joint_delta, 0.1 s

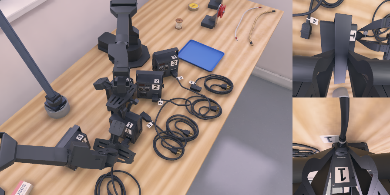R joints 44 32 90 54 45 -91, 365 -8 48, -13 68 -72, -98 -18 0, 25. L joints 57 18 85 1 66 -118, 324 65 127, 10 -17 -98, 9 -98 18, 17. Camera 700 -362 928, -34 53 -78, 84 54 0

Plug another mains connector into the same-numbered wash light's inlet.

R500500500499499504490 L500500500500500500490
